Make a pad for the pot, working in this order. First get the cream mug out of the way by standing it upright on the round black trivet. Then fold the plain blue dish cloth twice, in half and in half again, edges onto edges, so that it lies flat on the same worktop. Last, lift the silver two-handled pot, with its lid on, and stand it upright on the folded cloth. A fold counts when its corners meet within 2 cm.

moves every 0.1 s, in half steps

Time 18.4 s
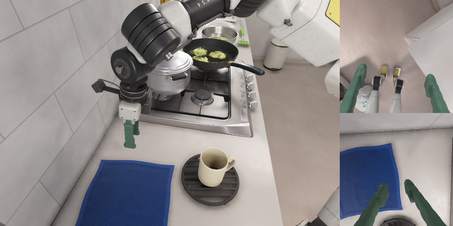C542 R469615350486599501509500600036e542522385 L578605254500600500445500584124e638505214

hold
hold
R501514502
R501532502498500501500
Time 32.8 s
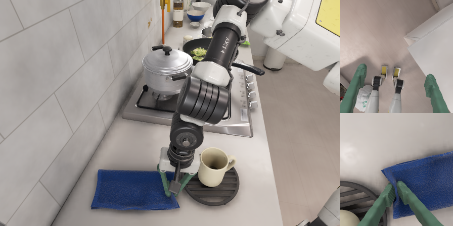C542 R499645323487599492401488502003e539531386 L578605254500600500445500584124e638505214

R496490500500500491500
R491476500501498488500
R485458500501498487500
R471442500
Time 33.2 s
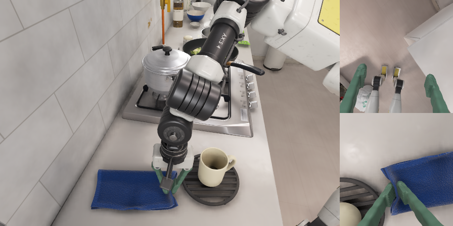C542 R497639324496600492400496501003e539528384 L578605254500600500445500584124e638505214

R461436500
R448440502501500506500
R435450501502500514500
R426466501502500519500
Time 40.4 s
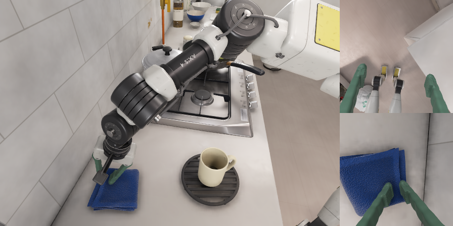C542 R450639331466594501406466503014e534541370 L578605254500600500445500584124e638505214

R515524518498520496500
R525514526497530493500
R535506533496536491500
R538504536493540490500
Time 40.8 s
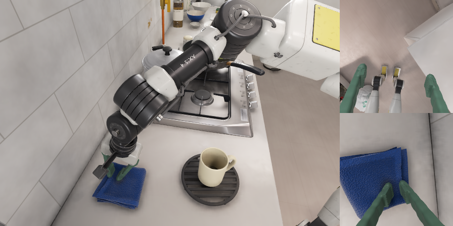C542 R454641336470595505407470523014e534542372 L578605254500600500445500584124e638505214

R537504538493542490500
R540504539493542490500
R542504540491542489500
R541504538489540490500
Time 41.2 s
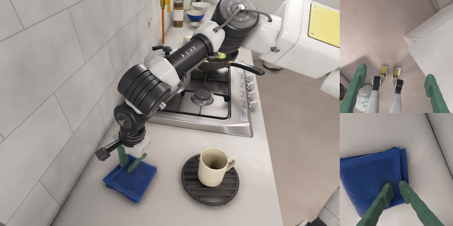C542 R463642344479598507418479553014e534542380 L578605254500600500445500584124e638505214

R541504538490538492500e506510552
R541504538490536492500
R541504538490532492500
R541504537490530493500e516496554
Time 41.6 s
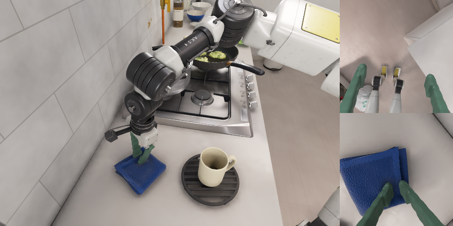C542 R472642352486599503434488574014e537544393 L578605254500600500445500584124e638505214

R536502532491526495500e518496555
R529502524492520497500e516498545
R518504516494512496500e510500526
R508504507e503506512
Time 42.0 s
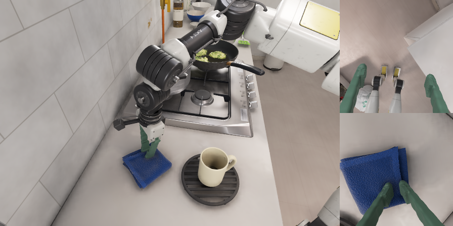C542 R478642358489599499447495584014e540543402 L578605254500600500445500584124e638505214

R502504504499502498500e500506504
hold
R501502502
hold
R501496502
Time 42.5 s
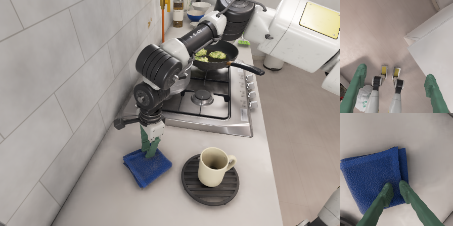C542 R478642358489599499447495585014e540543403 L578605254500600500445500584124e638505214

R498490501500500500528
R491482500499498498500
R483478497496498495500e500482485
R473478493490496493500e495484474
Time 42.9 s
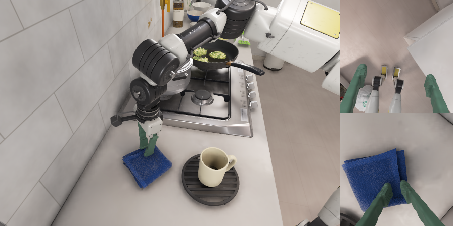C542 R477639358491600497446498584024e540541401 L578605254500600500445500584124e638505214

R461482491487494491500e490490463
R456488489484492490500e483500448
R456494491485494491500e482512445
R466498493489496494500
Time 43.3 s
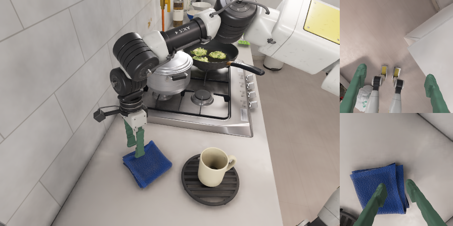C542 R468636356499599486443511581042e537541391 L578605254500600500445500584124e638505214

R478498495494496496500
R490498498497498499500
hold
hold
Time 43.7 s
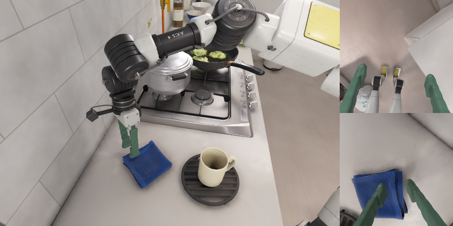C542 R465635355501598483442515580042e535543386 L578605254500600500445500584124e638505214

hold
R497506499497498499496
R497512497497496497500
R498520496497496497500
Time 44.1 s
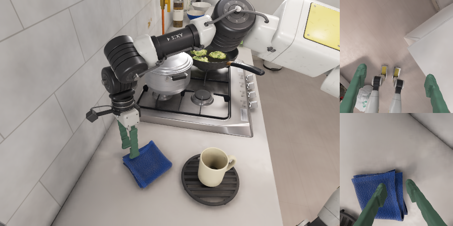C542 R464636355502598481441516579042e535544384 L578605254500600500445500584124e638505214

R499524498495496498500
R497524499495496498500
R498524501
R499518498
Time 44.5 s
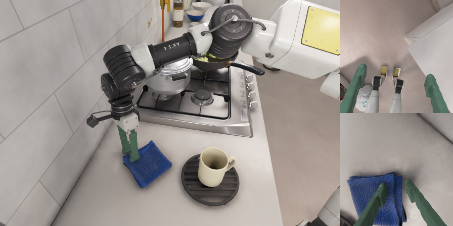C542 R464642354504598479439520577038e534548383 L578605254500600500445500584124e638505214

R499510498
hold
hold
R500502500500500500493
hold
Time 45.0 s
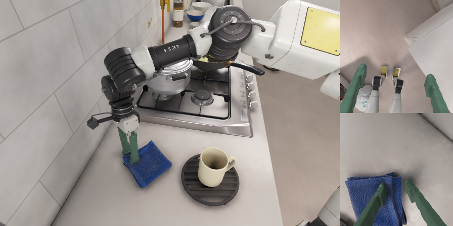C542 R464643354504598478439520577038e534548383 L578605254500600500445500584124e638505214

hold
hold
R498502501500500500496
R498500501
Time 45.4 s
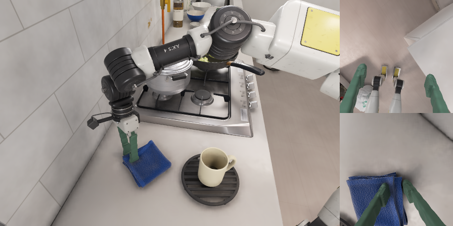C542 R464643354504597478439520577029e533549383 L578605254500600500445500584124e638505214

R500498500500500500497
R500496500
hold
R500498500
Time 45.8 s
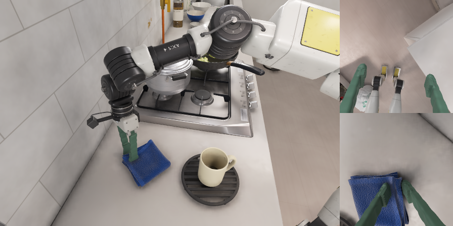C542 R464642354504597478439520576024e534548383 L578605254500600500445500584124e638505214

hold
hold
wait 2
R500498500500500500494
R500496500500500500490
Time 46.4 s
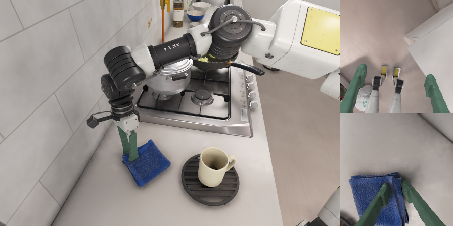C542 R464642354504597478439520577024e534548383 L578605254500600500445500584124e638505214

R500498500500500500490
R500500500500500500490
R500500500500500500493
R500500500500500500495
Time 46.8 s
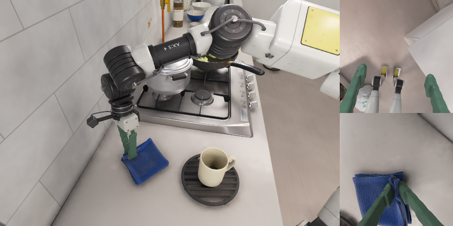C542 R464642354504597478439520577006e534548383 L578605254500600500445500584124e638505214

hold
hold
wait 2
R498500501500500500490
hold
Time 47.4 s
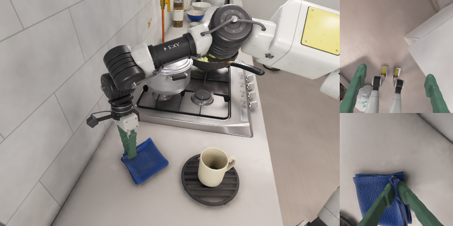C542 R464641354504597478439520577005e534548383 L578605254500600500445500584124e638505214

hold
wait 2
R502496499
R501490497
R501482497
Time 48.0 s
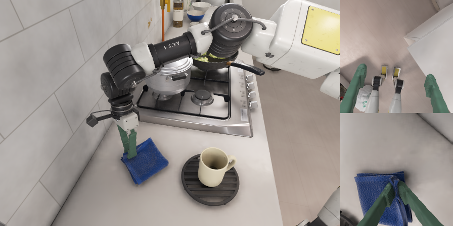C542 R464640354504597478439520577005e534547383 L578605254500600500445500584124e638505214

R503478497
R503482497
R502488499
hold
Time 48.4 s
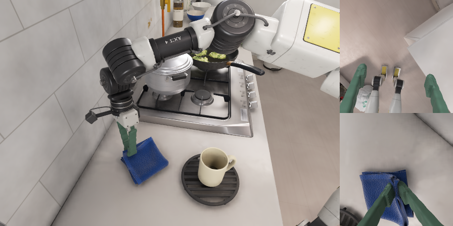C542 R465637354504597478439520577005e534545383 L578605254500600500445500584124e638505214

hold
hold
hold
R503492497503500501500
R506484493503498503500
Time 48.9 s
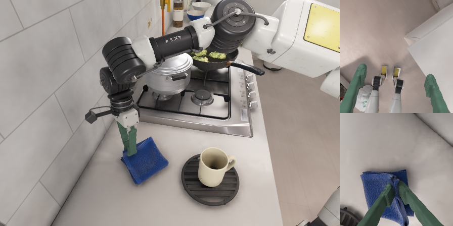C542 R465636353504598479439519577005e534544383 L578605254500600500445500584124e638505214

R512472488506498504500
R519462483509500505500
R523456474510500507500
R527458468510500507500
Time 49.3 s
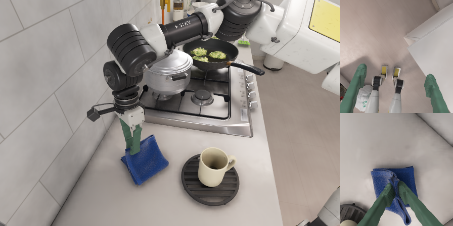C542 R468628349500599484438512577005e537537387 L578605254500600500445500584124e638505214

R530462464510500507500
R531470462510500507500
R530480460510500507500e511468495
R531492462509500505500
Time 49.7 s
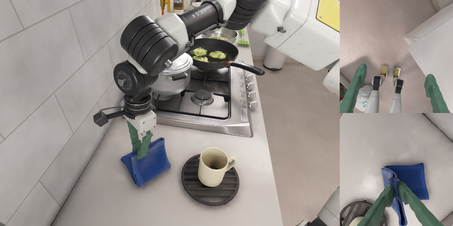C542 R476621340494600492437502578005e539530388 L578605254500600500445500584124e638505214

R528500465506500504500
R523508472
R515510480
R508508490
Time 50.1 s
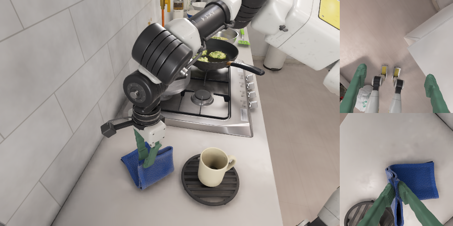C542 R480623334493600494437500578005e540529386 L578605254500600500445500584124e638505214

R505504496
hold
R500500500
hold
R498500501
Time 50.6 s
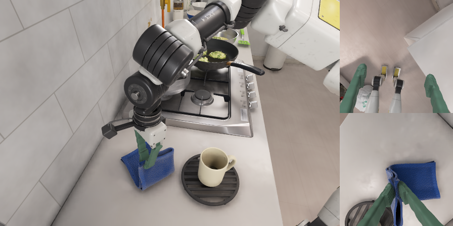C542 R481623334493600494437500578005e539529386 L578605254500600500445500584124e638505214

R493504508
R486508517
R475518531
R466526542497500499500
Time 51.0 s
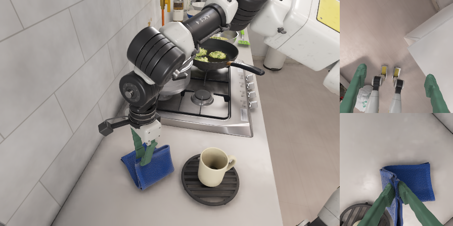C542 R477626339493600494437501578005e539530387 L578605254500600500445500584124e638505214

R465532544495500498500
R466536542494500496500
R470534536494500496500
R475532531495500498500
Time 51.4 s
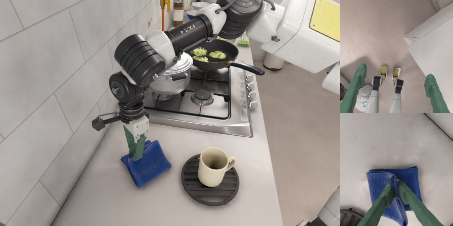C542 R470633348497599489438507578005e537536388 L578605254500600500445500584124e638505214

R478526525495500498500
R481522522
R488516517
R493508510500500500500
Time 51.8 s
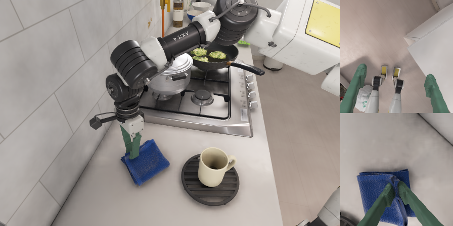C542 R466638352498599487438509578005e536540387 L578605254500600500445500584124e638505214

R497504503
hold
hold
R500500500499500498525
hold
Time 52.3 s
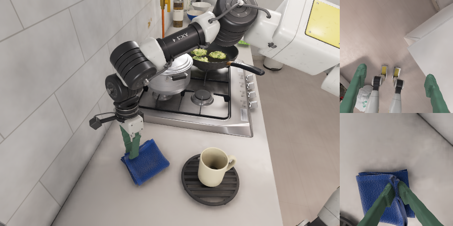C542 R466638352498599487438509578005e536541386 L578605254500600500445500584124e638505214

hold
hold
hold
hold
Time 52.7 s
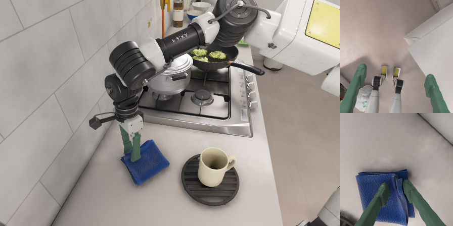C542 R466638352498599487438510578030e536541386 L578605254500600500445500584124e638505214

R499498498
R498492501
R499482503
R497472503
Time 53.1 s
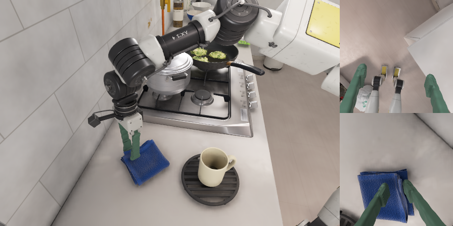C542 R466635353498599486437510577030e536540386 L578605254500600500445500584124e638505214

R496466506
R496470506
R499480503
R498490501500500500500
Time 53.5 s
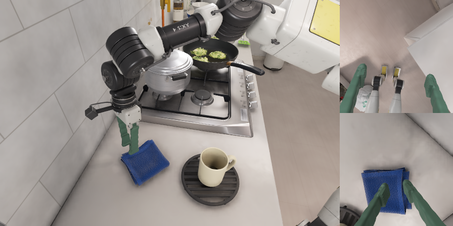C542 R465630353498599486437510577030e537537385 L578605254500600500445500584124e638505214

hold
R500500500
hold
R501500502500500500510
R506494508501500502500
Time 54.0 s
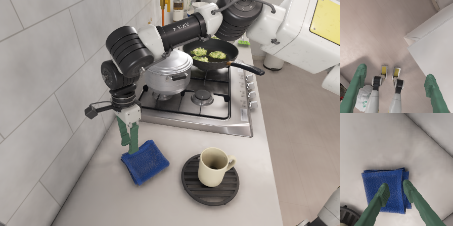C542 R465629354498599487437509577033e537536385 L578605254500600500445500584124e638505214

R513486518
R520478530503500503500
R525472537506500504500
R523474531
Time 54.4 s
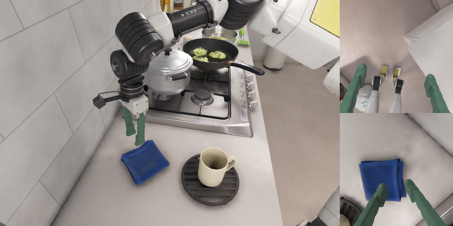C542 R469625360496599489437506578040e540532394 L578605254500600500445500584124e638505214

R516482521503500501500
R508494512
hold
hold
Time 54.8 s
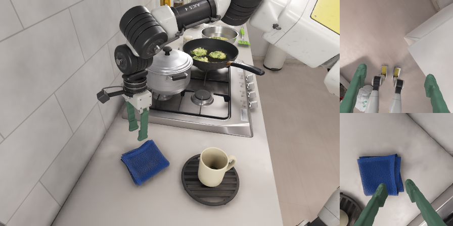C542 R471623363495599490437505578040e542531398 L578605254500600500445500584124e638505214

hold
R509492511502494499540
R520484524505484496540e511480506
R535474539510472493540e517456494
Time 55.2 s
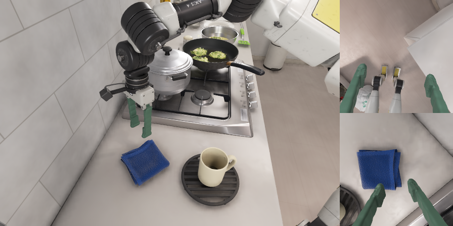C542 R474621366498600492431504572056e543529399 L578605254500600500445500584124e638505214

R547466551516460491540e521444488
R553462555519452489535
R553462555523446487500e523440474
R555462554526442488500e530436473
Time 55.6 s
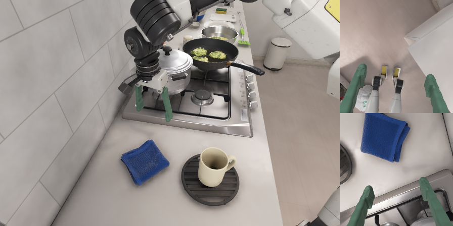C542 R486612379505600508409501541098e548516396 L578605254500600500445500584124e638505214

R556458551527442492500
R560458550528442494500
R560458550527444497500
R554460557526448499500
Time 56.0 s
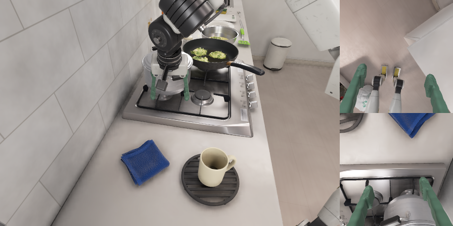C542 R497604388501596527400500504098e558503398 L578605254500600500445500584124e638505214

R543462566522452501500
R527468575519460503500
R516476578514468502500
R507484565512478501500
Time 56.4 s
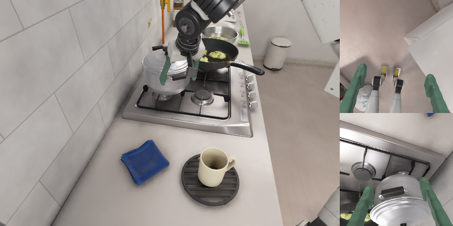C542 R504597406487591539405499470098e570497408 L578605254500600500445500583124e638505214

R502490543507486501500
R500496520
R500500504502500499500 L499500498
hold
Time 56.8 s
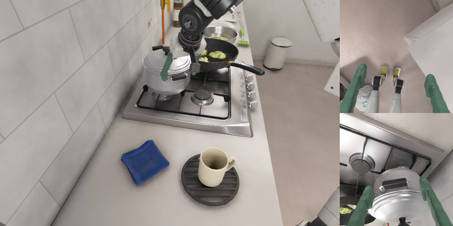C542 R504596410485590541406500466098e573497412 L578605254500600500445500584124e638505214

hold
R500510504
R500522509
R498536514500498500500
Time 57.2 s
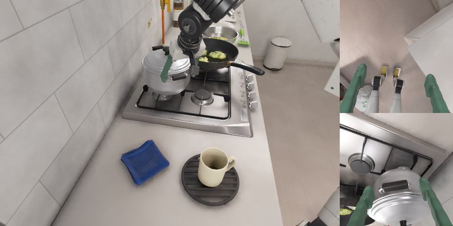C542 R504599412485590541406500466098e573498412 L578605254500600500445500584124e638505214

R496544520
R494542520
R494534516
R496524511
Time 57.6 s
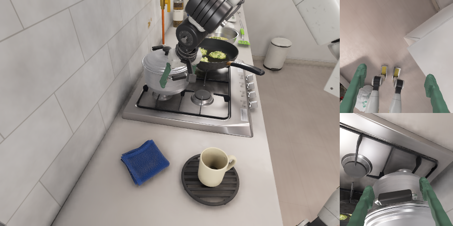C542 R503607415485590541406500465098e570503416 L578605254500600500445500584124e638505214

R498514505
R499506503
hold
hold
R500500500500500500460
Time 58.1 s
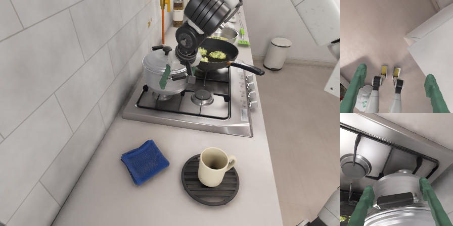C542 R503609416485590541406500465098e569504416 L578605254500600500445500584124e638505214

R500500500500500500460
R500500500500500500460
R500500500500500500460
R500500500500500500460
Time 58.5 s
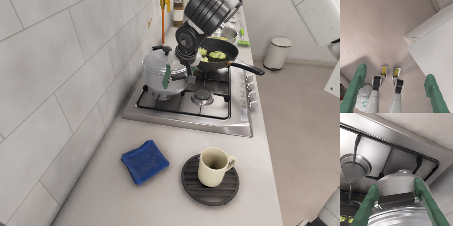C542 R503609416485590541406500465075e569504416 L578605254500600500445500584124e638505214

R500500500500500500490
R500500500500500500490
R500500500500500500490
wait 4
R500492500
R499482498
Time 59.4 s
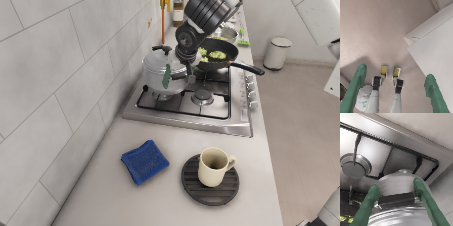C542 R503608416485590540406500465074e569504416 L578605254500600500445500584124e638505214

R498468496
R498458496
R499458494505498502500
R500470496
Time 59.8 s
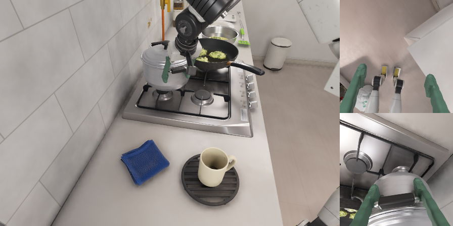C542 R503601415485591540407500465074e572500415 L578605254500600500445500584124e638505214

hold
hold
R500496500
R500496500505500502500
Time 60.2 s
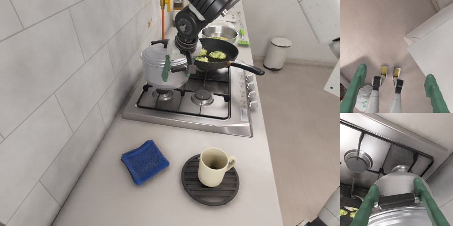C542 R502600415485590540406500465074e572500415 L578605254500600500445500584124e638505214

hold
hold
R501496488503496501500
R504496474503488501500
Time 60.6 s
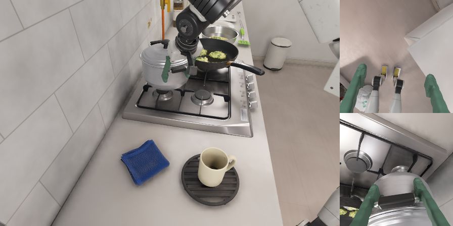C542 R503600413484590540407500462074e572499414 L578605254500600500445500584124e638505214

R507496453505478502500
R509496437504470500500
R509496428503466501500
R508496426501464502500
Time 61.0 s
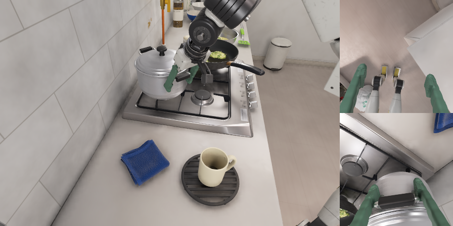C542 R504600399474590536419500441074e574497413 L578605254500600500445500584124e638505214

R506496431503464501500
R503498435502464499500
R503498439502464499500
R502496442501464502500e496516520
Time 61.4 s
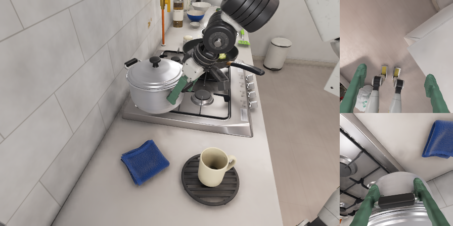C542 R505600385466590527440501420074e574496411 L578605254500600500445500584124e638505214

R503498444501466502500
R499502445501466502500
R496506443501464502500
R493510442501464502500
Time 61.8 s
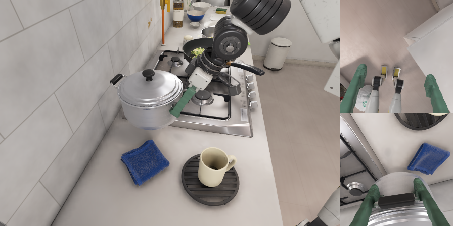C542 R505601374461590518461501408074e573499414 L578605254500600500445500584124e638505214

R492516444502464504500
R490518443502466504500
R489520441501470502500
R487524442501474502500
